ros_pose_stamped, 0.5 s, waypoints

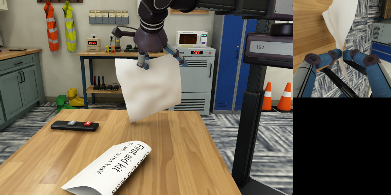R 686 -196 1151, -42 -51 -75, -85 -8 53, 69, tips 0 -9 147, 5 5 145, -96 55 128. Camera 1148 289 1260, -65 -69 -31, -73 68 1
pose: {position: {x: 0.6857, y: -0.1958, z: 1.1512}, orientation: {x: 0.734, y: -0.579, z: -0.006, w: 0.354}}
gripper: {position: 0.0686}
thumb: {thumb_x: 0.0000, thumb_y: -0.0087, thumb_z: 0.1468}
index: {index_x: 0.0055, index_y: 0.0054, index_z: 0.1450}
middle: {middle_x: -0.0956, middle_y: 0.0554, middle_z: 0.1284}

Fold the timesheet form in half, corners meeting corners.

pose: {position: {x: 0.6854, y: -0.1963, z: 1.2092}, orientation: {x: 0.735, y: -0.583, z: -0.013, w: 0.347}}
gripper: {position: 0.0540}
thumb: {thumb_x: 0.0000, thumb_y: -0.0042, thumb_z: 0.1445}
index: {index_x: 0.0036, index_y: 0.0025, index_z: 0.1435}
middle: {middle_x: -0.0964, middle_y: 0.0556, middle_z: 0.1284}
